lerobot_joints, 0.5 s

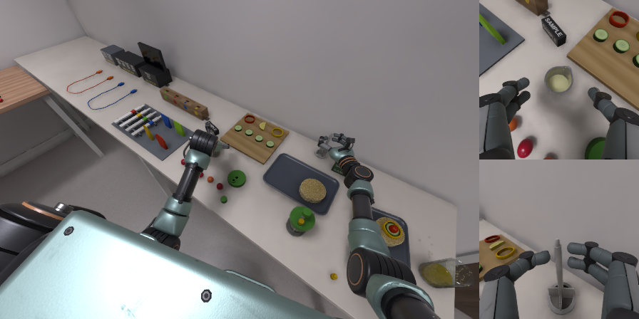R joints 30 0 52 87 -24 0, 779 -147 110, 90 40 -15, 41 -91 0, 23, tips 0 -21 130, 12 19 131, -12 19 131. L joints 7 4 107 -10 -79 112, 574 311 80, 56 24 -79, 38 -93 0, 91, tips 0 55 146, 12 -53 147, -12 -54 147. Torso joints 731. Base. Head 20 53. Camera 124 26 684, 56 21 -80, 34 -94 0
{"right_j1.pos": 29.9, "right_j2.pos": 0.4, "right_j3.pos": 52.4, "right_j4.pos": 87.4, "right_j5.pos": -23.9, "right_j6.pos": -0.4, "right_grip.pos": 18, "right_thumb_x.pos": 0.0, "right_thumb_y.pos": -21.0, "right_thumb_z.pos": 130.0, "right_index_x.pos": 11.5, "right_index_y.pos": 19.0, "right_index_z.pos": 130.9, "right_middle_x.pos": -11.5, "right_middle_y.pos": 19.0, "right_middle_z.pos": 130.9, "left_j1.pos": 6.9, "left_j2.pos": 4.1, "left_j3.pos": 107.0, "left_j4.pos": -10.2, "left_j5.pos": -78.8, "left_j6.pos": 111.8, "left_grip.pos": 72, "left_thumb_x.pos": 0.0, "left_thumb_y.pos": 54.6, "left_thumb_z.pos": 145.7, "left_index_x.pos": 11.5, "left_index_y.pos": -53.4, "left_index_z.pos": 146.9, "left_middle_x.pos": -11.5, "left_middle_y.pos": -53.8, "left_middle_z.pos": 146.8, "t1.pos": 731.0, "forward.pos": 0.0, "left.pos": 0.0, "turn_left.pos": 0.0, "pan.pos": 20.0, "tilt.pos": 52.9}

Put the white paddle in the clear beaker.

{"right_j1.pos": 29.9, "right_j2.pos": 0.4, "right_j3.pos": 52.4, "right_j4.pos": 87.4, "right_j5.pos": -23.9, "right_j6.pos": -0.4, "right_grip.pos": 7, "right_thumb_x.pos": 0.0, "right_thumb_y.pos": -14.3, "right_thumb_z.pos": 130.1, "right_index_x.pos": 11.5, "right_index_y.pos": 10.0, "right_index_z.pos": 130.9, "right_middle_x.pos": -11.5, "right_middle_y.pos": 10.0, "right_middle_z.pos": 130.9, "left_j1.pos": 6.9, "left_j2.pos": 4.1, "left_j3.pos": 107.0, "left_j4.pos": -10.2, "left_j5.pos": -78.8, "left_j6.pos": 111.8, "left_grip.pos": 72, "left_thumb_x.pos": 0.0, "left_thumb_y.pos": 54.8, "left_thumb_z.pos": 145.7, "left_index_x.pos": 11.5, "left_index_y.pos": -53.8, "left_index_z.pos": 146.8, "left_middle_x.pos": -11.5, "left_middle_y.pos": -53.6, "left_middle_z.pos": 146.7, "t1.pos": 731.0, "forward.pos": -0.1, "left.pos": -0.2, "turn_left.pos": 0.0, "pan.pos": 20.1, "tilt.pos": 52.9}
